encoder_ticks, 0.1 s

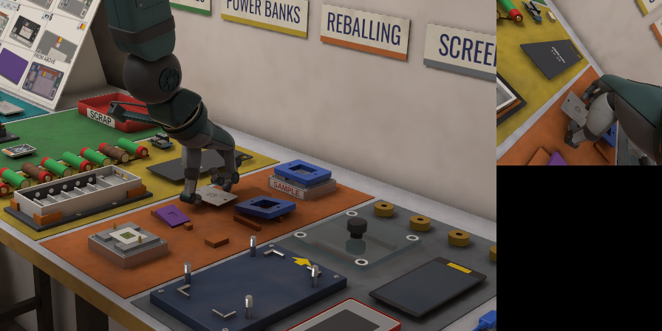R joints -44 75 92 -25 -9, 457 402 3, 7 -6 -100, 62 78 0, 33, tips 15 14 109, 15 80 110, 6 44 74. Torso joints 865. Base. Camera 521 -715 480, -1 94 -35, 100 2 2
1543,2899,3100,1768,1945,33,15,14,109,15,80,110,6,44,74,865,0,0,2048

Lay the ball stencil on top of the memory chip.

1542,2899,3101,1767,1945,28,16,18,106,16,75,107,6,43,74,865,0,0,2048
